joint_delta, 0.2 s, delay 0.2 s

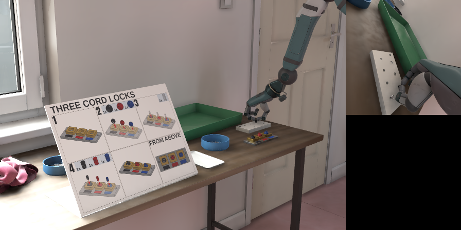R joints 18 46 118 -25 -16, 560 -154 19, 2 -18 -98, 100 -9 3, 0, tips 17 35 107, 19 53 108, 6 43 71. Torso joints 605. Base. Camera 551 1752 563, 18 -95 -27, -98 -18 0

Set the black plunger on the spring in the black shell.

R500495502503500500t500501499i500498499m500500500 B500500500
